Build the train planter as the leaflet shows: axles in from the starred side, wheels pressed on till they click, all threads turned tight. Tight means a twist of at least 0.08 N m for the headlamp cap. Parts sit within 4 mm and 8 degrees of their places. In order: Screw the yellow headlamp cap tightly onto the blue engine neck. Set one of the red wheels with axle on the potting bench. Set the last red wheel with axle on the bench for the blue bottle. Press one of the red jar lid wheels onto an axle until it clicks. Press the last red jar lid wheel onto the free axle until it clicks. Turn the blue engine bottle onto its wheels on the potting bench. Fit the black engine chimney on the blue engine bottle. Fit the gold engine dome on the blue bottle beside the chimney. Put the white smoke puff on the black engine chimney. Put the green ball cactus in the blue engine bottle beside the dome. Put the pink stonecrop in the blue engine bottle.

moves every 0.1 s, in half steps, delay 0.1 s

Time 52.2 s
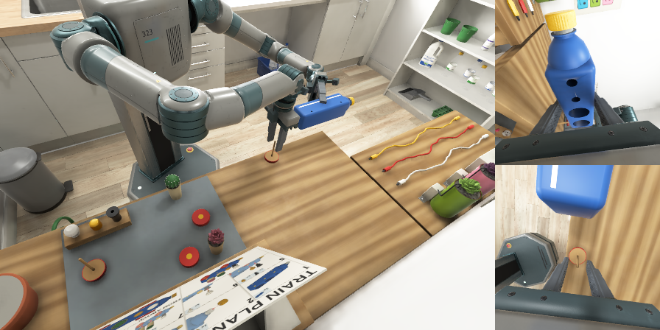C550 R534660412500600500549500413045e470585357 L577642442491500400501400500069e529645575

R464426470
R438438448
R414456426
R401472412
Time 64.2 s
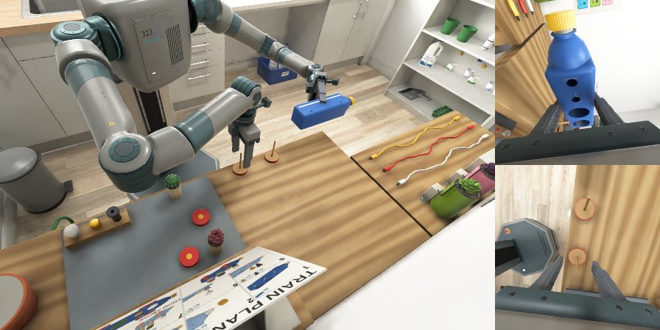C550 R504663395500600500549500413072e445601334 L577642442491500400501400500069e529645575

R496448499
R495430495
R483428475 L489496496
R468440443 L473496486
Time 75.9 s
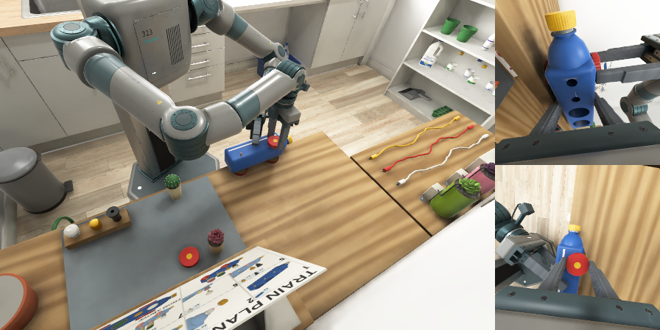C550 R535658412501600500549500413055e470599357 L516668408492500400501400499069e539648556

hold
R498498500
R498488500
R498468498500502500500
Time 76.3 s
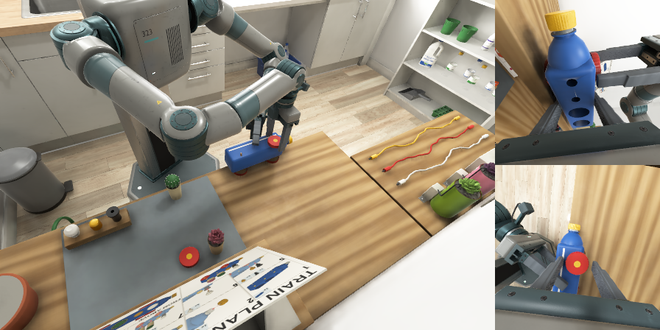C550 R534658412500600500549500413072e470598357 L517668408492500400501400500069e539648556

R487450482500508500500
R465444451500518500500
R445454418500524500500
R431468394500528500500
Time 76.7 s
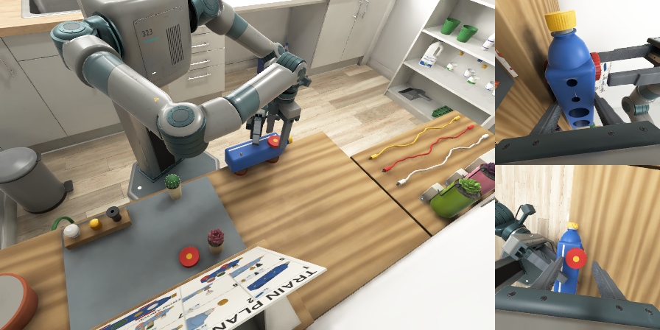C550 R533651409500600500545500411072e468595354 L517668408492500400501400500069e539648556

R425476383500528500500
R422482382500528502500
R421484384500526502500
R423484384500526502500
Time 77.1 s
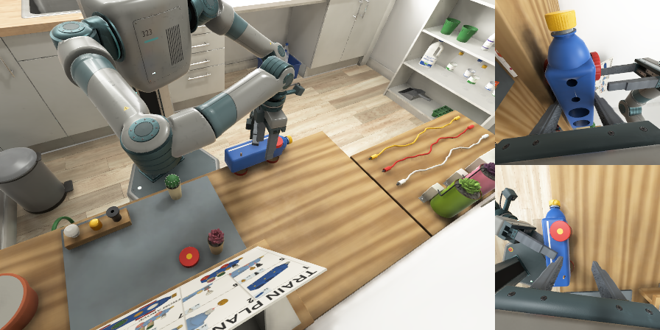C550 R521647390501600500530500405072e453593340 L516668408492500400501400500069e539648556

R422484382500526502500
R422484382500528502500
R420486382500528500500
R420486382500528500500
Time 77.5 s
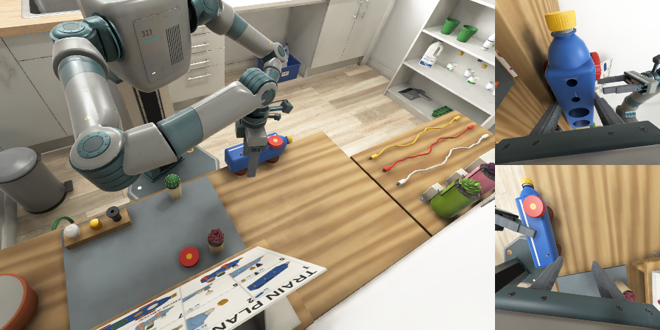C550 R508644370500600500515500401072e436592328 L516667408492500400501400500069e539648556

R422484382500526500500
R422484382500526502500
R422484382498526502500
R423484384498528500500
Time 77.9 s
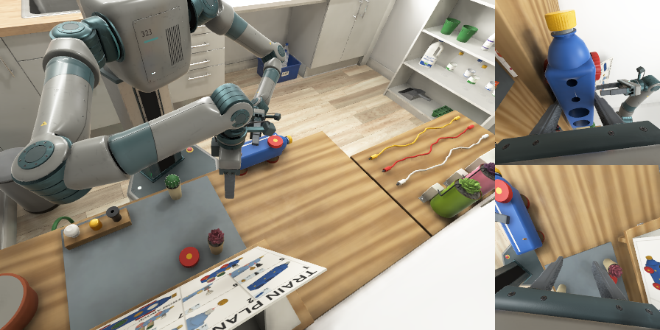C550 R495642350501600501499501400072e417592321 L516667408492500400501400500069e539648556

R423484384498528500500
R423484384500528500500
R425496387500528502500
R431518394500530500500
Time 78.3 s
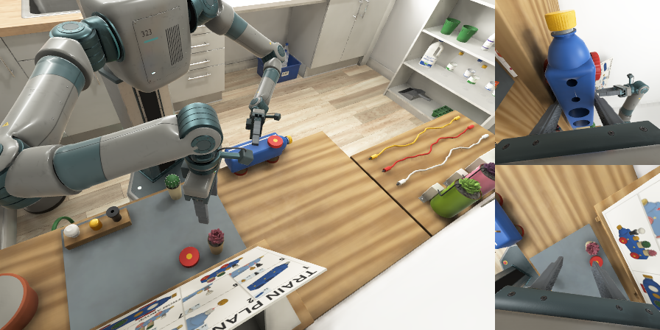C550 R482639329500600501483501402072e400591317 L516667408492500400501400500069e539648556

R445554416498532500500
R462592444498532500500
R478614469498530500500
R489620486498528500500
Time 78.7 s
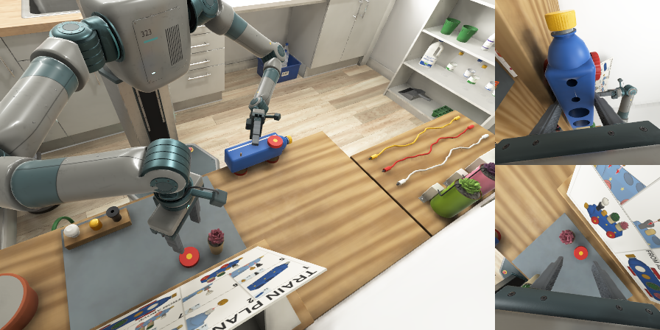C550 R472647314500600501465501406072e388594316 L516667408492500400501400499069e539648556

R493604495498522500500
R496580499498516500500
R498552500500510500500
R498530502500506500500
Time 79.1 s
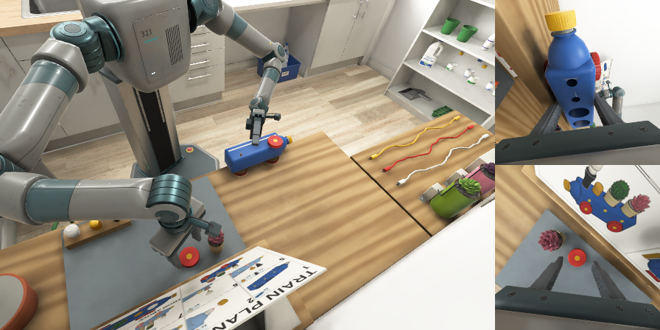C550 R471665312500600500452500412072e386601317 L516668408492500400501400499069e539648556

R500516502
hold
hold
hold
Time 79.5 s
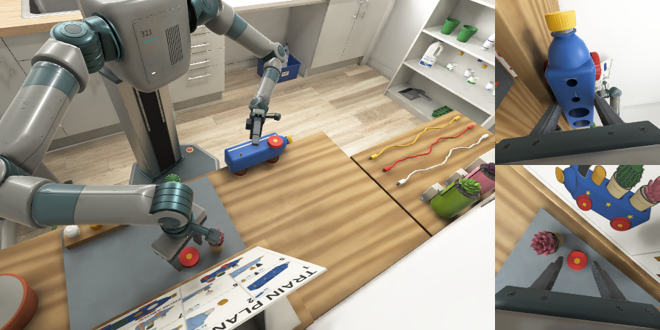C550 R471670312500600501449500414072e386603317 L516668408492500400501400500069e539648556

hold
R498504502
R496518503
R497530505
R497534505
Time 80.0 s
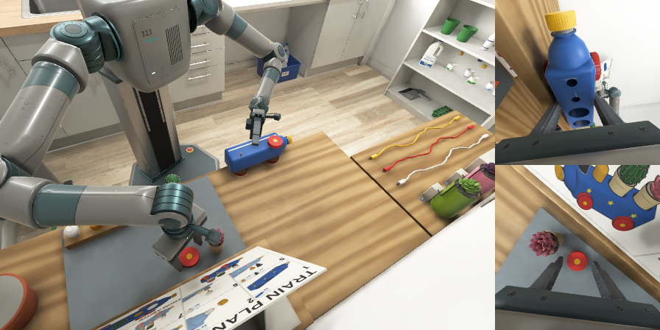C550 R471672312500600500450500414072e386604317 L516668408492500400501400500069e539648556

R499526504
R498518502
hold
hold
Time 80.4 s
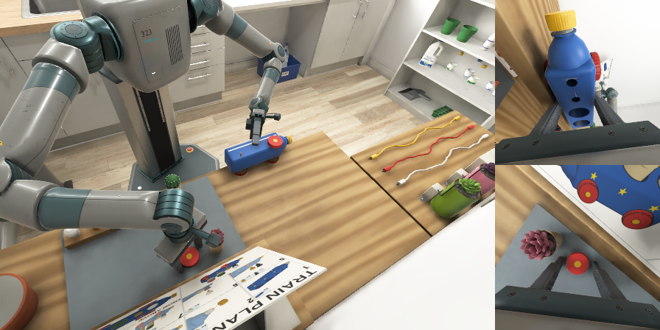C550 R471677312500600501450500414072e386606318 L516668408492500400501400500069e539648556

R500498502
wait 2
R498498502500500498460
R498498502500500498460
R498498500500502500460
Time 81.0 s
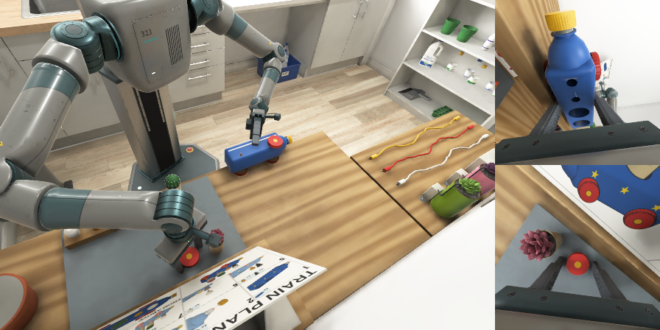C550 R471677312500600500450500414057e386606318 L516668408492500400501400500069e539648556

R500498500500500500490
R500486502500498500490
R500464502500494500490
R498432502500488500500
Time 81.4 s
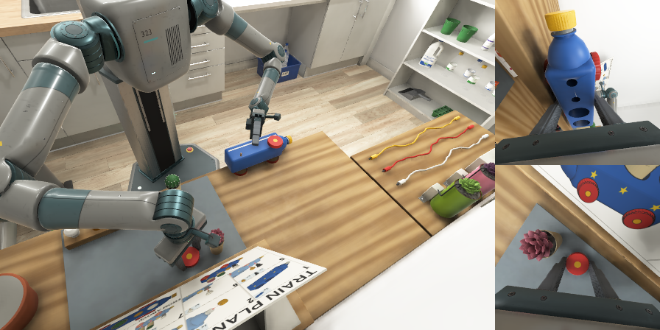C550 R471676312500600501450501413055e386606318 L516668408492500400501400499069e539648556

R499402504500478500500
R502378510500470500500
R505364515500464500500
R510370533500460500500
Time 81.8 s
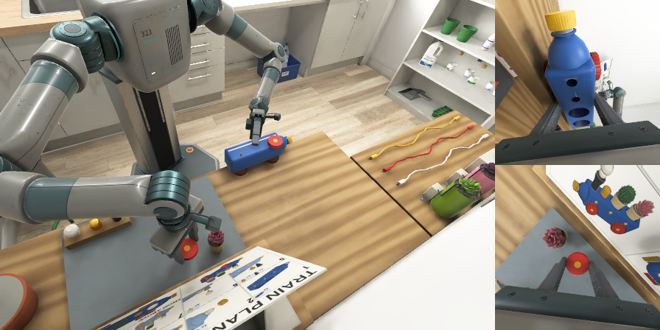C550 R471660313501600500462501408055e386601317 L516667408492500400501400500069e539648556

R516390556500456500500
R525426585500458502500
R534466610500460502500
R541496629500462502500
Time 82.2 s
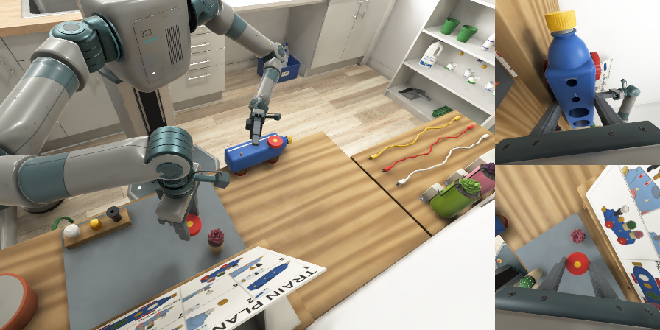C550 R474643323501600500485500401055e390594316 L516667408492500400501400500069e539648556

R544512636500464500500
R545516638500464500500
R542516637502464500500
R542514637502464500500
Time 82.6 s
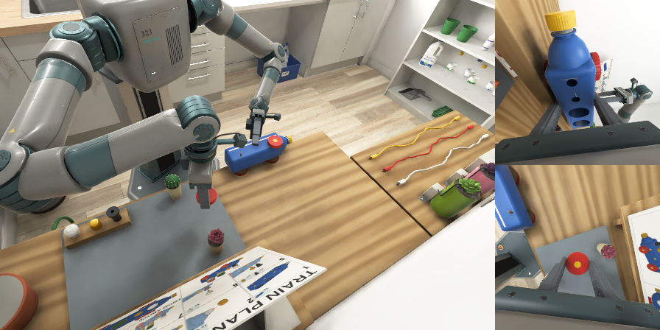C550 R482644345500600499507499400055e402595318 L516668408492500400501400500069e539648556

R542514637502466500500
R542514637502466500500
R542514637502466500500
R541514631502466498500
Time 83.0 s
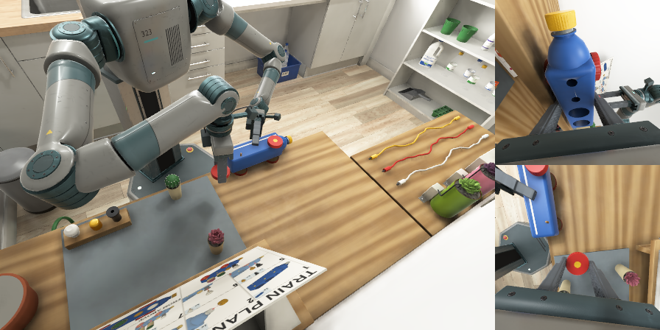C550 R489647368500600500528500404055e419598322 L516668408492500400501400500069e539648556

R537514619502468498500
R529516596500474500500
R518516568500480500500
R511516539500486500500
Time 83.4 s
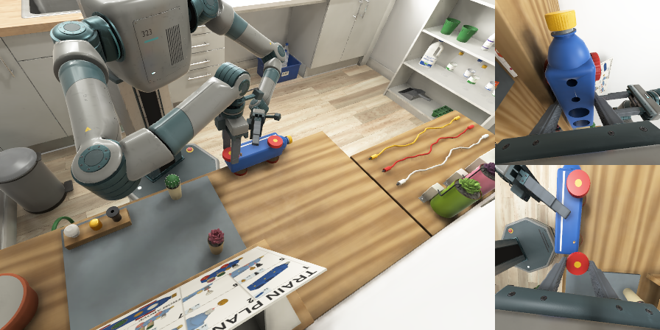C550 R496650388500600500544500410055e435600329 L516668408492500400501400500069e539648556

R503512518
R499508506
hold
hold
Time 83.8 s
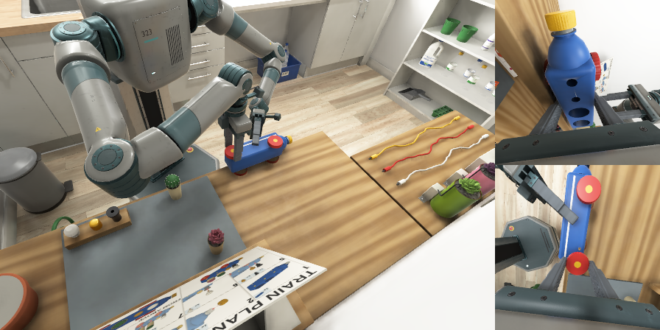C550 R497652391500600500549500413055e439602331 L516668408492500400501400500069e539648556

hold
R509500506e509488503
R522502512e519472507
R534506518e531472515
R536510520
